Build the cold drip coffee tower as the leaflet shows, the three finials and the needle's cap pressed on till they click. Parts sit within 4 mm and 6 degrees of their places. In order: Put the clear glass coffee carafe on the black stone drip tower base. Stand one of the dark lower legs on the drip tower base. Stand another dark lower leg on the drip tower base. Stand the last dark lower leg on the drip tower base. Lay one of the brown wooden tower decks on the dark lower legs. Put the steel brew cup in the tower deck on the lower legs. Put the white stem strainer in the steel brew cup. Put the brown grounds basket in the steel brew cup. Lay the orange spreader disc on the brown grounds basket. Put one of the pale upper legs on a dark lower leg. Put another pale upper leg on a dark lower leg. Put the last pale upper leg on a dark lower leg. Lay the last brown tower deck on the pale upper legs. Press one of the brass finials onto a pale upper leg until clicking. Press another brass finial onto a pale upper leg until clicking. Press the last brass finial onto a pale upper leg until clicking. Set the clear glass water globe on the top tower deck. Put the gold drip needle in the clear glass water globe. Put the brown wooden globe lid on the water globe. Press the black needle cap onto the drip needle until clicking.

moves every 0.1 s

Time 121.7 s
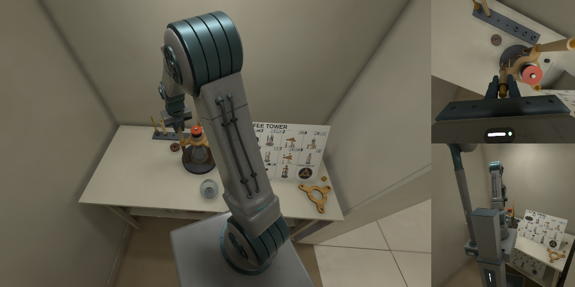C552 R460648383494599513590500543019e495533316 E481552

hold
hold
hold
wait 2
R499489500
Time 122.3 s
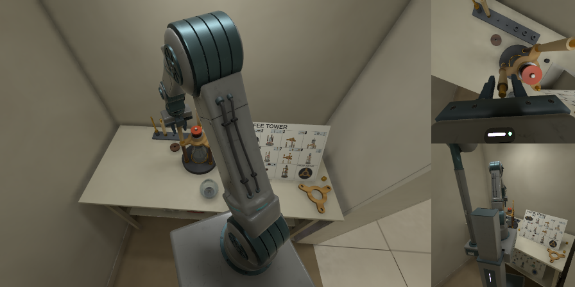C552 R460648383494599513590500543036e495533316 E481552

R499476500
R499466500
R499465501
R497472506
